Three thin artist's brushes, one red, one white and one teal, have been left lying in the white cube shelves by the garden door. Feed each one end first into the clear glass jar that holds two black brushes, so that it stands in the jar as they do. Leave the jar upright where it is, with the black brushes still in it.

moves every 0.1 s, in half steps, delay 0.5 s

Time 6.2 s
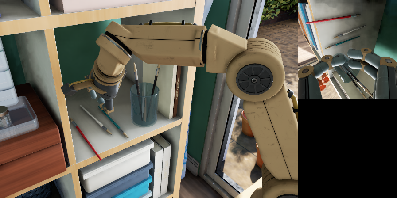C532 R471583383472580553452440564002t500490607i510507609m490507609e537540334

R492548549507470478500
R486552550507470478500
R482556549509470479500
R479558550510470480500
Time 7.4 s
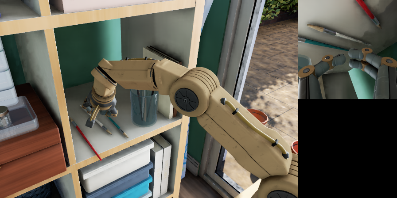C532 R465615412478583552405469509004t500491608i510508609m490508609e521560352

hold
R492518514
R488538526
R491536518
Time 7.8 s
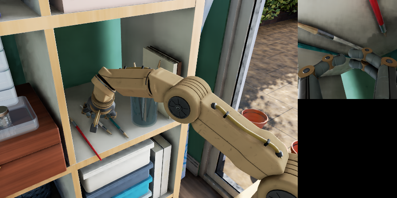C532 R464620416477582553404473499004t500491608i510508609m490508609e519566355

R495524504
R498514496500498500500
R499512492
R501510486498496499500
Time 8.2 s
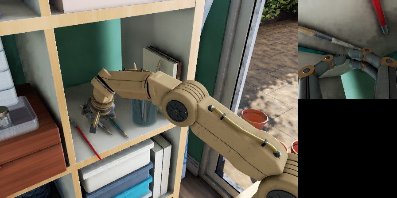C532 R463623418477582553404473499004t500491608i510508609m490508609e519569356

R503510477498492499500t500498503
R506508469500490500500t500497504i500497499
R508508463500488500500t500496504
R511508460498488499500t500495505
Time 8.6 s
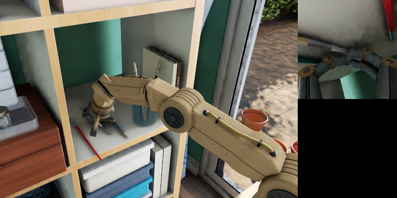C532 R462627420476581553404473499003t500492606i510510609m490508609e517574358

R513508457498486499500t500494505i500496498
R514508453498484499500t500493506i500495498
R514508453498484499500
R511508460498488499500t500492506
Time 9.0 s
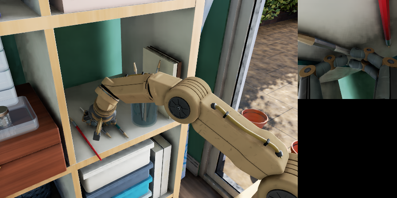C532 R463627415473581551404473492002t500494606i510511610m490508609e519567356

R509508469498492499500t500492506i500496498
R505500481498494499500t500492506
R502490491i500497498
R500476497t500493505i500499499
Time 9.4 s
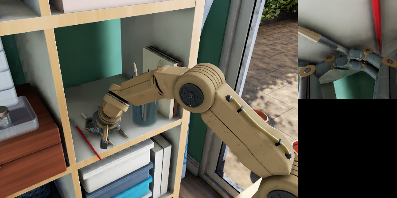C532 R466627406467581548406472481002t500493606i510509610m490508609e523558352

R498464499t500499501i500502501
R498474499t500504497
R498492499t500506496
hold
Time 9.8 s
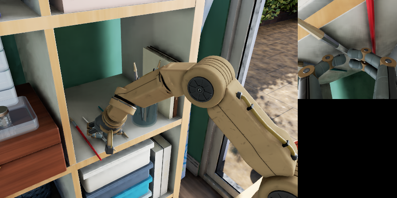C532 R468626400464582545407473476004t500489609i510506609m490508609e526553349

Ri500501500
R500500500500502500500
R509500507498506499500
R522500514495512496500
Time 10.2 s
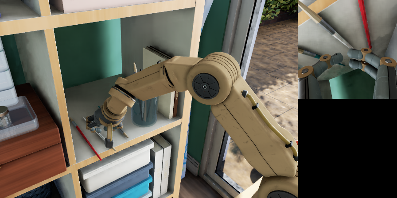C532 R468621400464582545407473476007t500486612i510507609m490508609e527551348

R532500520494518495500
R539500525494522495500
R543500526494524495500
R542502525494524495500
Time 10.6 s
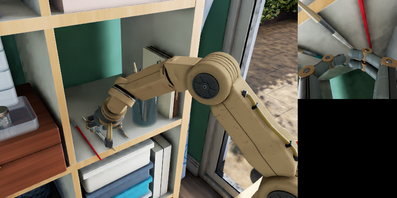C532 R468620401465582545407473477003t500491609i510508609m490508609e527551348

R522510520495514496500
R502520517
R492526514
R490526513
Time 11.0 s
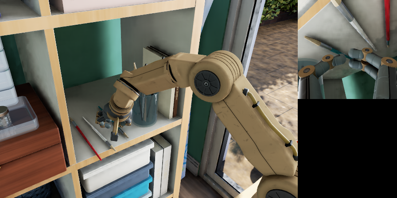C532 R475620405472585546404474489003t500491609i510508609m490508609e529551350

R494524508
R499520502
R499516494
R500514487498498499500t500498503
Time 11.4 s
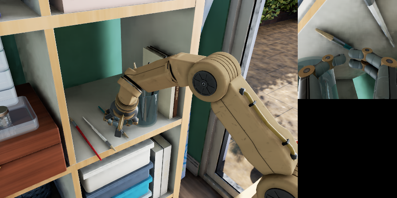C532 R480623410479587545403477501003t500491609i510508609m490508609e529552353

R503512477498492499500t500496504i500498500
R509510466501486498500i500497499
R511510460501484498500t500494506i500496499
R511510460498486499500t500493506i500495498
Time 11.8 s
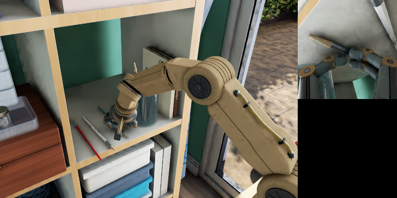C532 R480627412479587546403476501002t500493606i510510609m490508609e527555354

R509510466498488499500t500492507
R505508474498492499500t500491508
R502500484498496499500t500490508i500495497
R501490493t500486508i500498497m500504500
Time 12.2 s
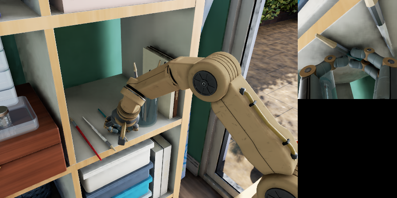C532 R481627408477586544403476495001t500495604i510511610m490508609e529552352

R498474499t500481506i500504498m500508500
R499464502t500487502i500508500
R500474500t500499497
Rt500505496i500505501
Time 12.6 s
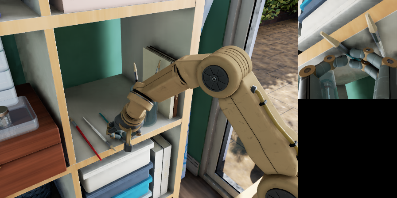C532 R483627401473587542404476486002t500493605i510510610m490508609e532548349

Rt500506497
hold
R497500498500498500500
R494498495501490498500
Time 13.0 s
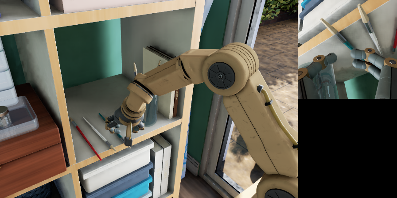C532 R483622400473587541404477485022t500477612i510511608m490514609e534546348

R489496491502482494500
R484496485503476492500
R482494481503470492500
R483494479503466492500
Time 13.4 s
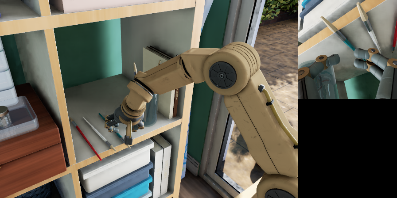C532 R483621400473587541404477485020t500482608i510516609m490516609e534546347

R482494481503466492500
R482494481503466492500
R483496479503468492500
R486496482504474495500
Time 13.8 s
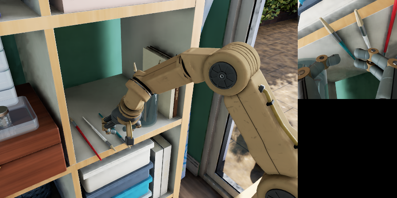C532 R480620398470587539406481471020t500482608i510516609m490516609e534546347

R490498487502480497500
hold
R497500498500496500500
hold
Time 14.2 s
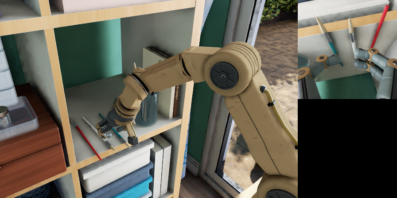C532 R477619394466588534415487449020t500482608i510516609m490516609e534545346

hold
R495516504491502488500
R491530505481502475500
R488534506479500471500
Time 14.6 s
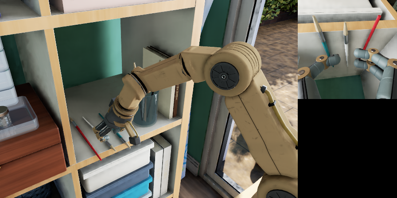C532 R475618391464588530423490437020t500482608i510516609m490516609e534545345

R491532505479500471500
R495528504478500473500
R496522502481500475500
R496516499488500486500
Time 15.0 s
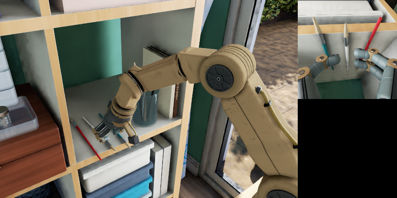C532 R475620391467590528423491437020t500482608i510516609m490516609e532547347

R497512498
R498506499
hold
hold
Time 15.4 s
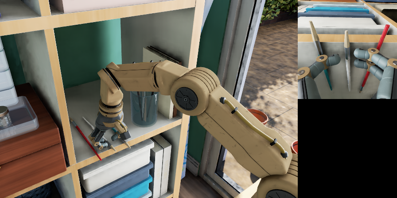C532 R474627393491599510422499438020t500482608i510516609m490516609e522561354

Rt500502501i500499502m500497500
Rt500504500i500496501m500495500
Rm500495500
Rt500504500i500496501m500495500
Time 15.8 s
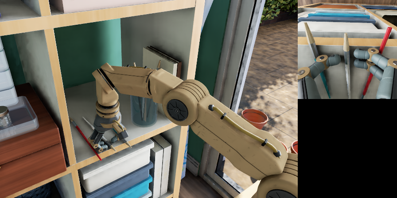C532 R474629392495600507422500438019t500483608i510516608m490516609e519569357

Ri500496501m500495500
Rt500503500m500495500
Rt500503500i500496501m500495500
Rt500498500i500496501m500500499
Ri500499501
Rt500501499m500498498
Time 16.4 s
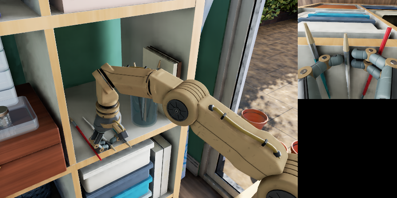C532 R474629392495600507422500438011t500487608i510512608m490511609e519569357

Ri500501500m500497499
R499496502
R499488502
R498480499i500499500
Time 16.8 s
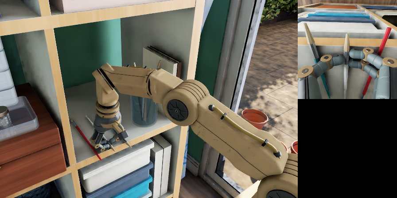C532 R474629392495600507422500438006t500489608i510510608m490508610e519569357

R498476499
R498468499
R498466499
R498478499
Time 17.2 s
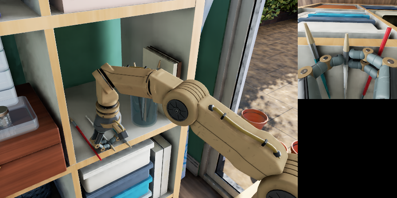C532 R474629392495600507422500438006t500488607i510509608m490507609e519569357

hold
hold
R504490501505494494500
R510480500511486489500
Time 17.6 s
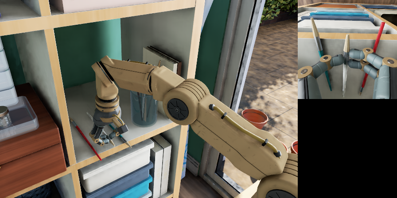C532 R474623392495600507421500438006t500488607i510509608m490507609e519568356

R513472500517480485500
R517466501519478482500
R517462501520476480500
R517460501522476479500
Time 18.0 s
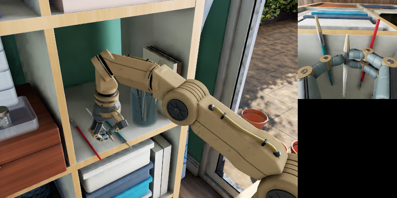C532 R473621392495600507421500438006t500488607i510509608m490507609e519569357

R517460501522476479500
R518460503520476478500
R518460503520476478500
R516460502520476478500
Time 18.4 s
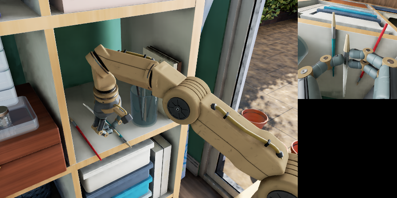C532 R477615393503598518431516429006t500488607i510509608m490507609e519565353

R515458504520476478500
R512458504520478478500
R512458504520478478500
R512456504518478476500
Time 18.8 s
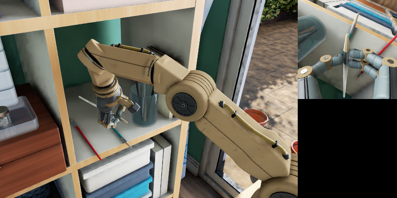C532 R481605394513593535450537422006t500488607i510509608m490507609e519560348

R512456504518478476500
R511456506520478475500
R511456509520478475500
R509456507520478475500
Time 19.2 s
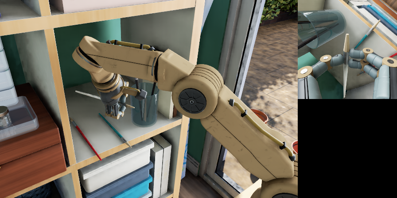C532 R484597396519584550469554421006t500488607i510509608m490507609e521555344

R509456507520480475500
R508456509520480475500
R509458512520480475500
R507458513518480474500
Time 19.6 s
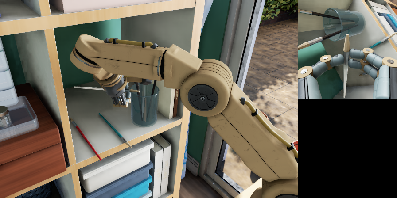C532 R488586397523570567497570428006t500488607i510509608m490507609e523551340

R508458516519482472500
R509460517519482472500
R510464520519482472500
R512468524518484471500
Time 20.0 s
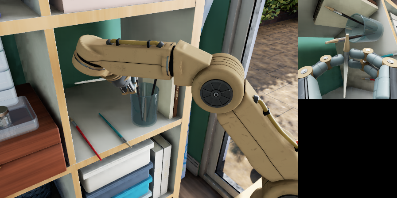C532 R490575400523555580522578441006t500488607i510509608m490507609e527547337

R512470527518484471500
R512474530516484472500
R515478529515484471500
R517480531515484468500
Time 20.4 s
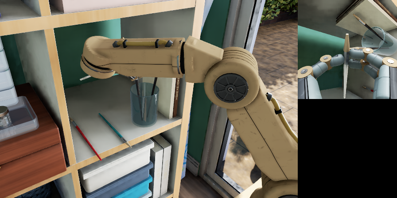C532 R492566403520538590546578457006t500488607i510509608m490507609e531543335

R521486529513486467500
R525490527511486466500
R526492522509486466500
R525494520506484466500
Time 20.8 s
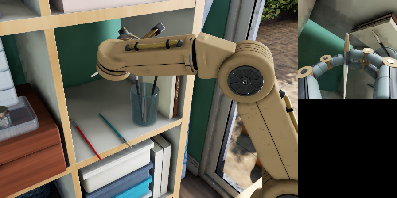C532 R495559410515522596566570474006t500488607i510509608m490507609e535541335

R523498516506484466500
R520502513505484468500
R517506511502482468500
R514510508500482467500
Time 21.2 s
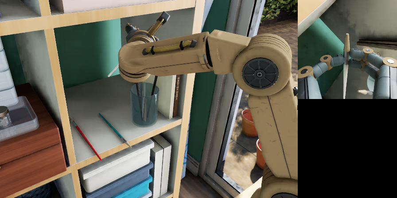C532 R500555416507509599584553489006t500488607i510509608m490507609e541538336

R511512506500486474500
R506510502499490482500
R503506500499494489500
hold
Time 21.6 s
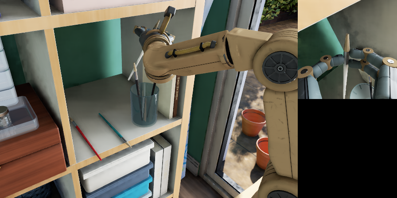C532 R505554420496504600595530502006t500488607i510509608m490507609e548536334

hold
hold
hold
R497514498
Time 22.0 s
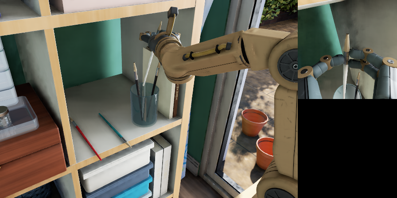C532 R508556422486505599598512513006t500488607i510509608m490507609e553535333

R495532496503500500500
R498550496504502498500
R501564496502502497500
R501570496502500497500
R501568496502500497500
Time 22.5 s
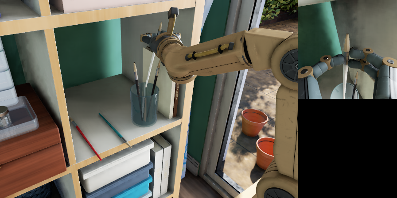C532 R508557422485507599599509515006t500488607i510509608m490507609e553535332

R502568497502502497500
R502566497502502497500
R500552497
R500532497
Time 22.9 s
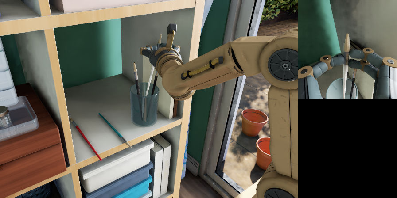C532 R508567421486504599599507514006t500488607i510509608m490507609e550536335

R500516497500500500500
hold
hold
hold
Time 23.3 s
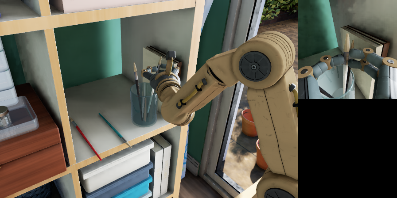C532 R509580420486502599599505513006t500488607i510509608m490507609e542540342

Rt500501500
Rt500501500i500499500m500499500
Rt500499500i500501500m500501500
Rt500498500i500502500m500502500
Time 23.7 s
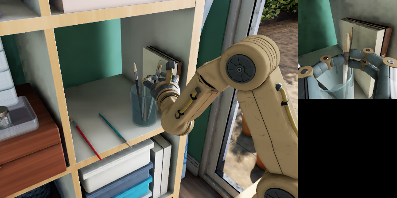C532 R509587420486502599599505513006t500488607i510509608m490507609e539542344

Rt500497500i500503500m500503500
Rt500497500i500504500m500503500
Rt500496500i500505500m500507500
hold
Rm500505500
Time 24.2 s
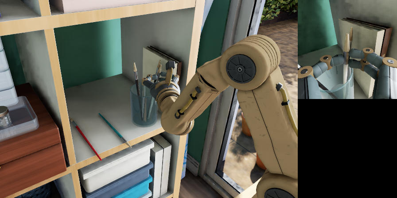C532 R509587420486502599599505513006t500488608i510509608m490507609e539541344

hold
hold
Ri500501501
R499500492
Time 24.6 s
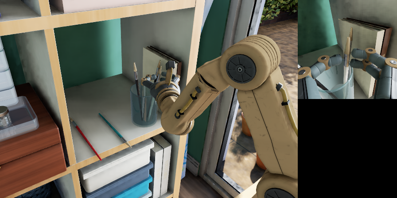C532 R509586420486502599599505513012t500485608i510512608m490510609e539541344

R502500478
R501500476
R498500486
hold
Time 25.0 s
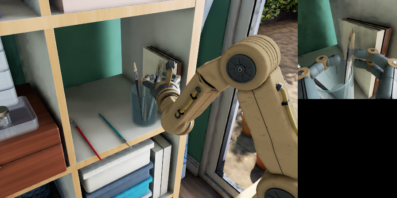C532 R509586420486502599599505513019t500482608i510516608m490516609e539541344

hold
R498504499497506508500
R501506496493510515500
R501510493488512521500
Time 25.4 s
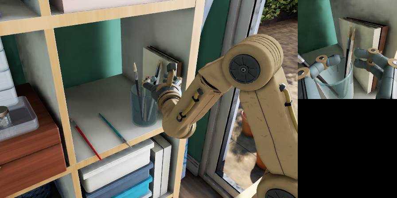C532 R510586417486502599599505514020t500482608i510516609m490516609e540541342

R499512492485514529500
R499514489484516531500
R499514489485518529500
R497514490485518529500
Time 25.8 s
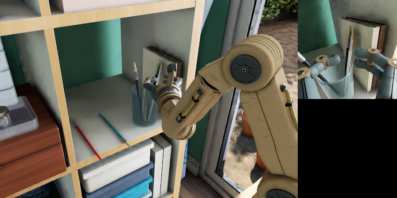C532 R510587416488503599599507511020t500482608i510516609m490516609e539541342

R497514490484516531500
R496514489484516531500
R494514488485516529500
R493514489485516529500
